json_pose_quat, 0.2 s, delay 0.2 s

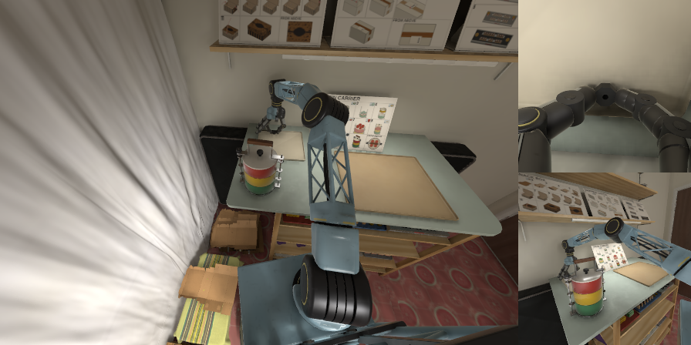R 955 -82 30, 0 0 -100, 25 97 0, 19, tips 0 -21 175, 30 113 167, 0 21 177, -30 114 166. Base. Camera 18 189 696, 66 -12 -74, -18 -98 0
{"arm": {"position": [0.955, -0.082, 0.030], "rotation": [0.002, 0.124, 0.992, 0.002], "gripper": 0.019, "thumb": [0.000, -0.021, 0.175], "index": [0.030, 0.113, 0.167], "middle": [0.000, 0.021, 0.177], "ring": [-0.030, 0.114, 0.166]}, "base": [0.000, 0.000, 0.000]}

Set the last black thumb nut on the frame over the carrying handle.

{"arm": {"position": [0.914, -0.065, 0.065], "rotation": [0.002, 0.136, 0.991, 0.002], "gripper": 0.004, "thumb": [0.000, -0.011, 0.172], "index": [0.030, 0.109, 0.169], "middle": [0.000, 0.004, 0.171], "ring": [-0.030, 0.109, 0.170]}}
